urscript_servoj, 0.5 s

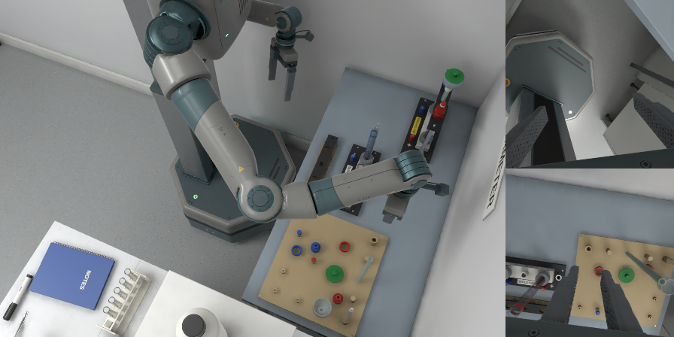R joints 69 37 -67 80 72 -96 38, 697 -284 1046, 0 0 -100, 1 -100 0, 33. L joints -34 5 -8 138 -158 98 -121, 199 116 837, 3 -39 -92, 71 -64 29, 128. Torso joints 884. Base. Camera 635 -850 2309, -24 38 -89, 91 41 -6
servoj([1.2016, 0.6389, -1.1734, 1.3934, 1.2490, -1.6729, 0.6702]) # right
rq_move(188) # right
servoj([-0.5903, 0.0841, -0.1413, 2.4111, -2.7616, 1.7027, -2.1146]) # left
rq_move(0) # left
set_torso([0.884])
set_base([0.000, 0.000, 0.0000])

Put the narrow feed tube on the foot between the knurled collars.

servoj([1.1680, 0.7856, -1.1373, 1.2975, 1.2613, -1.6213, 0.4352]) # right
servoj([-0.5895, 0.0841, -0.1411, 2.4108, -2.7616, 1.7034, -2.1144]) # left
set_base([0.000, 0.000, 0.0002])
